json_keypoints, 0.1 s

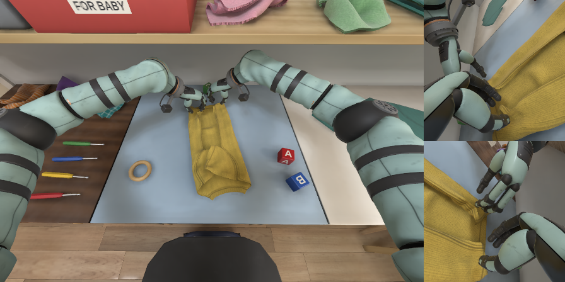R 674 -22 53, 15 0 -99, 29 95 5, 24, tips 12 21 104, 17 58 105, 4 57 105. L 625 61 54, 12 0 -99, -37 93 -4, 24, tips 12 -21 104, 18 -57 105, 3 -58 105. Base. Head 0 40. Camera 231 0 449, 54 0 -84, 0 -100 0
{"right": {"points": [656.6, -21.8, 171.2, 667.8, -42.7, 51.5, 680.8, -0.6, 53.5], "thumb": [12.5, 21.1, 104.2], "index": [17.4, 58.0, 105.2], "middle": [3.5, 57.5, 104.9]}, "left": {"points": [611.5, 60.5, 173.4, 617.2, 81.3, 53.4, 633.5, 40.4, 55.1], "thumb": [12.4, -21.2, 104.4], "index": [18.0, -57.5, 104.9], "middle": [3.0, -58.1, 105.3]}, "base": [0.0, 0.0, 0.000], "head": [0.000, 0.700]}

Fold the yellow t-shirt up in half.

{"right": {"points": [652.1, -33.5, 178.5, 661.9, -54.1, 58.6, 677.5, -12.7, 61.0], "thumb": [12.6, 20.8, 104.2], "index": [17.4, 58.1, 105.2], "middle": [3.6, 57.6, 104.9]}, "left": {"points": [609.9, 73.3, 180.8, 613.3, 92.6, 60.4, 633.8, 53.5, 62.8], "thumb": [12.5, -20.9, 104.4], "index": [18.0, -57.6, 104.9], "middle": [3.0, -58.2, 105.3]}, "head": [0.002, 0.699]}
